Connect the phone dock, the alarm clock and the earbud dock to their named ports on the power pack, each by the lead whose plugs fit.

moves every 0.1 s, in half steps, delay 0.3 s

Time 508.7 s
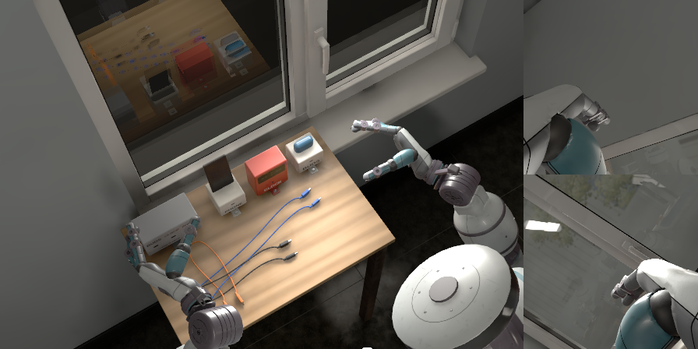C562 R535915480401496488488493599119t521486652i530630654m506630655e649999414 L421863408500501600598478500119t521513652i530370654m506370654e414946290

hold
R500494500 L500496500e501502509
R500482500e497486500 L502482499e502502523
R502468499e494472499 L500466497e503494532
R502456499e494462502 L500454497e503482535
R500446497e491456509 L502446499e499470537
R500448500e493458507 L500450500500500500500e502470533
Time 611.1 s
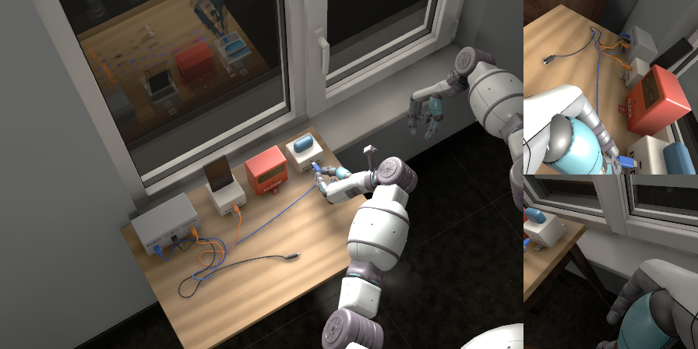C562 R585975529484572433431540560014t522534653i523583655m508554593e632901444 L510977495456556570570472566000t520453654i525433656m509444578e521947369

L495500506e493488505
L495500506e496492505
L497500508t502490498e500492503
L497500508t503489497i502512496
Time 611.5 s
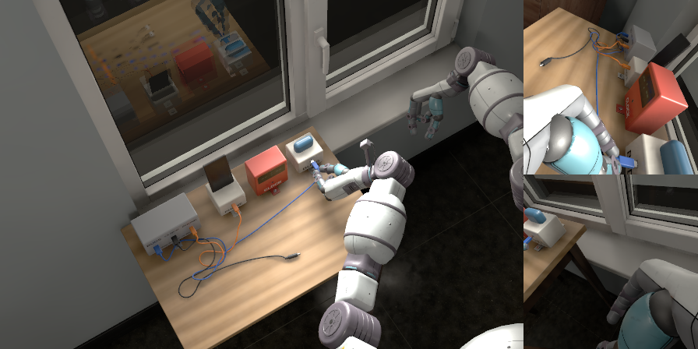C562 R585976529484572433431540560014t522534653i523583655m508554593e632901444 L509977497457560568570474567000t520453653i525433656m509444578e520942372

Lt503488496i502514495
Lt504487496i502516495
Lt504485495i502517494
Lt504484495i503519493
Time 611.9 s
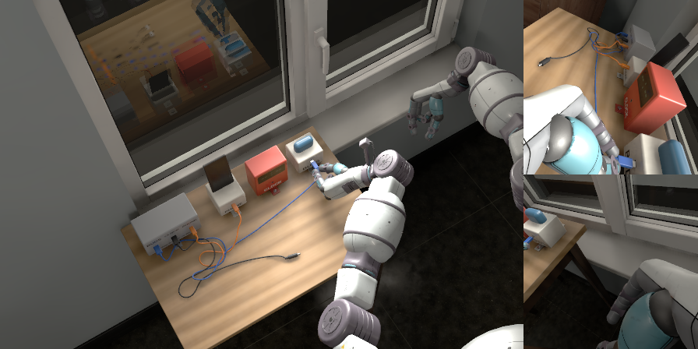C562 R586975528484572433431540560014t522534653i523583655m508554593e632901444 L509976497457560568570474567000t519452653i525432656m509444578e520941373

Lt504483495i503519493
Lt505481494i503518493
Lt506479494
L498502509500498500500
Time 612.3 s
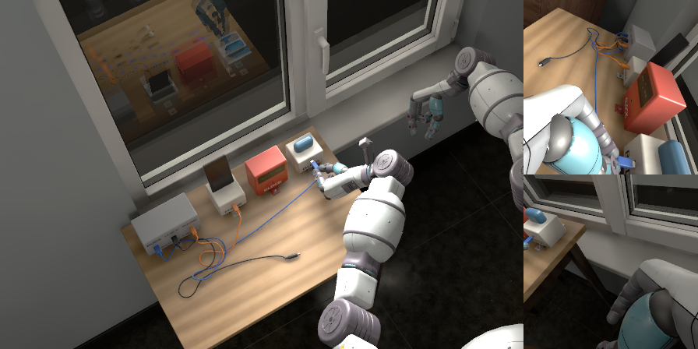C562 R585975528484572433431540560014t522534653i523583655m508554593e632901444 L509977497457560568569474567000t518454653i525436655m509444578e520941373

L500502510501496498500e524496509
L499500512501496498500e527496508
L494502513t506484495i503517494
L493500515500498500500t506487496i503515495m500500501
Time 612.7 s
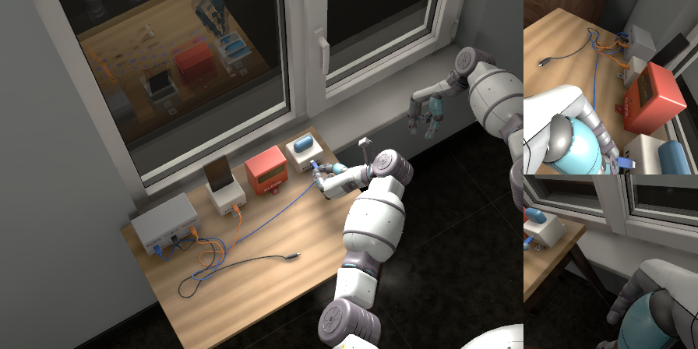C562 R585975528484572433431540560014t522534653i523583655m508554593e632901444 L509977497457560567569474568000t517452653i525434655m509444578e520940373

L491500518t505492498i502511497m500501503
L492502519m500501505
L491504518502502501500
Lm500501504
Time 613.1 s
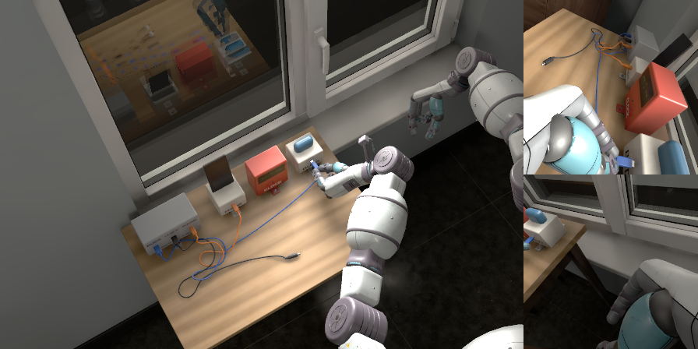C562 R586975528484572433431540560014t522534653i523583655m508554593e632901444 L509976498456561566567473570000t517450653i525432656m509444579e524940374

hold
Lm500500502
hold
Lm500500501
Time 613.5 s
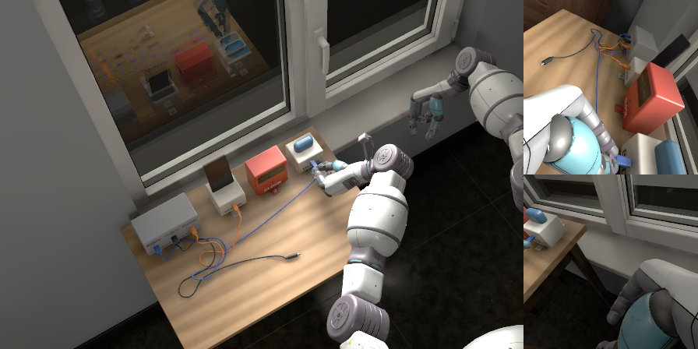C562 R586975528484572433431540560014t522534653i523583655m508554593e632901444 L508976499455561566567473570000t517449653i524431656m509445584e525938375

hold
L495504509
L497504508m500500499
L498504503
L498504499m500499498
L500504497m500499497
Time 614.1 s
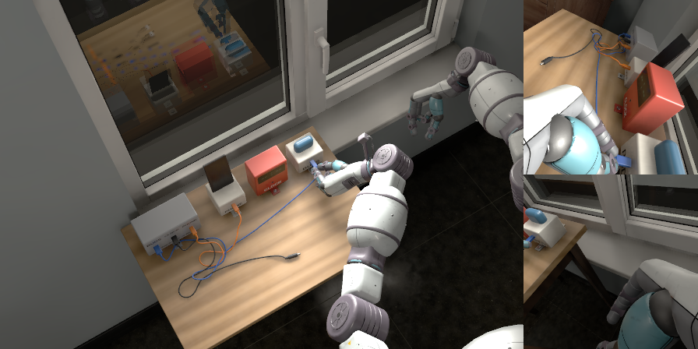C562 R585975528484572433431540560014t522534653i523583655m508554593e632901444 L508976499455561566567473570000t517450653i524431656m509446586e525938375

L502504497
Li501511497m500500497
Lt503492498
Lm500500499
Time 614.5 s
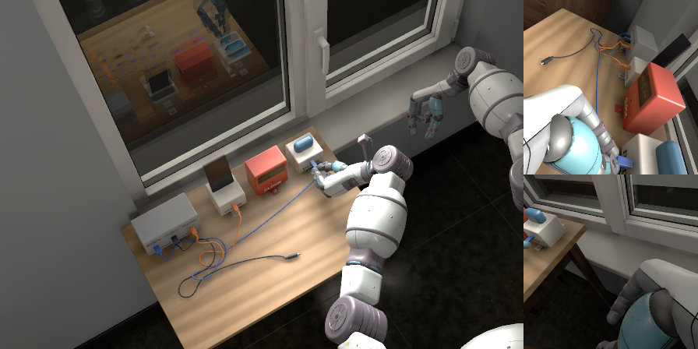C562 R585975529484572433431540560014t522534653i523583655m508554593e632901444 L508976498456560566567473569000t518451653i525432656m509445584e524940374

Li501509497
Lm500500501
R500500500t499494501i499508501
Rt499479503i498524502
